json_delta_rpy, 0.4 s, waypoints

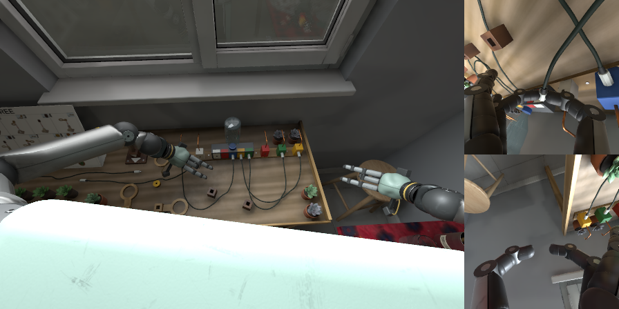R 429 -462 936, 62 12 -77, -3 99 13, 21, tips 0 -20 129, 23 102 129, 0 19 130, -23 103 129. L 445 202 848, 17 -51 -84, 60 73 -32, 7, tips 0 15 128, 23 -77 145, 0 -9 131, -23 -77 146. Base. Camera 118 7 1555, 48 6 -87, 12 -99 0

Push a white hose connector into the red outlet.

{"right": {"position": {"x": 0.1, "y": 0.1, "z": 0.1}, "thumb": {"thumb_x": 0.0, "thumb_y": 0.2, "thumb_z": -0.1}, "index": {"index_x": 0.0, "index_y": 0.1, "index_z": -0.1}, "middle": {"middle_x": 0.0, "middle_y": -0.1, "middle_z": 0.1}, "ring": {"ring_x": 0.0, "ring_y": 0.0, "ring_z": 0.2}}, "left": {"position": {"x": 10.7, "y": -54.0, "z": -14.3}, "rotation": {"roll": -4.2, "pitch": 3.5, "yaw": 15.6}, "grip": 0.00, "thumb": {"thumb_x": 0.0, "thumb_y": -8.0, "thumb_z": -5.0}, "index": {"index_x": 0.0, "index_y": 0.7, "index_z": -0.1}, "middle": {"middle_x": 0.0, "middle_y": 15.0, "middle_z": -10.0}, "ring": {"ring_x": 0.0, "ring_y": 0.4, "ring_z": 0.1}}, "base": {"forward": -0.1, "left": 0.0, "turn_left": 0.0}}
